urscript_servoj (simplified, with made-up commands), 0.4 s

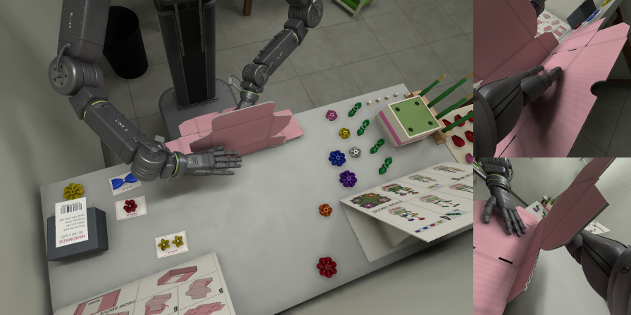R joints 42 35 -48 76 -76 60 110, 542 -103 855, 6 35 -94, 14 93 35, 22, tips 44 88 63, 23 120 82, 4 126 89, -15 122 82, -33 101 74. L joints 10 36 -59 110 -10 -34 50, 402 26 747, 25 -25 -94, -80 49 -35, 43, tips 58 -72 73, 29 -122 78, 5 -133 80, -18 -126 76, -41 -105 68. Torso joints 733. Base. Camera 794 -175 1584, -32 19 -93, 34 94 7
right: servoj([0.7332, 0.6083, -0.8397, 1.3287, -1.3260, 1.0410, 1.9127])
right: rq_move(184)
right: set_thumb([0.044, 0.088, 0.063])
right: set_index([0.023, 0.120, 0.082])
right: set_middle([0.004, 0.126, 0.089])
right: set_ring([-0.015, 0.122, 0.082])
right: set_little([-0.033, 0.101, 0.074])
left: servoj([0.1732, 0.6223, -1.0371, 1.9165, -0.1784, -0.5932, 0.8690])
left: rq_move(119)
left: set_thumb([0.058, -0.072, 0.073])
left: set_index([0.029, -0.122, 0.078])
left: set_middle([0.005, -0.133, 0.080])
left: set_ring([-0.018, -0.126, 0.076])
left: set_little([-0.041, -0.105, 0.068])
set_torso([0.733])
set_base([0.000, 0.000, 0.0000])

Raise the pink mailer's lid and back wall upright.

right: servoj([0.6130, 0.7342, -0.8776, 1.6027, -1.4150, 1.0161, 2.0012])
right: rq_move(181)
right: set_thumb([0.049, 0.087, 0.062])
right: set_middle([0.004, 0.128, 0.086])
right: set_little([-0.033, 0.101, 0.075])
left: servoj([0.2151, 0.6326, -1.0743, 1.9113, -0.1006, -0.6357, 0.8578])
left: rq_move(99)
left: set_thumb([0.062, -0.065, 0.078])
left: set_index([0.029, -0.123, 0.077])
left: set_middle([0.004, -0.130, 0.084])
left: set_ring([-0.021, -0.120, 0.085])
left: set_little([-0.042, -0.102, 0.072])
set_torso([0.732])
